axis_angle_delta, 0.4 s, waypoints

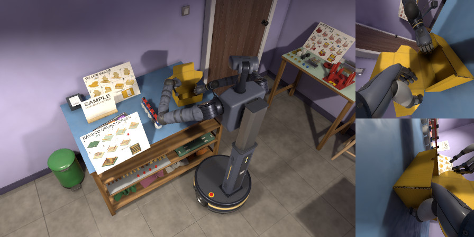R 577 -69 846, 61 -13 -78, 21 98 0, 6, tips 16 35 124, 20 55 124, 4 56 124, -12 55 122, -28 55 110. L 615 146 983, 54 -5 -84, -6 99 -9, 40, tips 15 -19 125, 21 -74 126, 4 -74 126, -13 -75 122, -28 -77 109. Base. Camera -803 984 2397, 58 -35 -74, -52 -85 0

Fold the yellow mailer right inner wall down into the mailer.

right position: 0.1 -0.2 -0.4; rotation: -0.16 -0.99 0.02 1.1; gripper: 0.0; thumb: -0.2 1.3 -0.4; index: 0.0 -0.5 -0.2; middle: 0.0 0.0 0.0; ring: 0.0 -0.2 -0.1; little: 0.0 0.0 0.0
left position: -0.2 -0.7 3.7; rotation: -0.37 0.60 0.71 17.9; gripper: 4.0; thumb: 0.0 0.0 0.0; index: 0.0 0.0 0.0; middle: 0.0 0.0 0.0; ring: 0.0 0.0 0.0; little: 0.0 0.0 0.0
base: 0.0 0.0 0.0
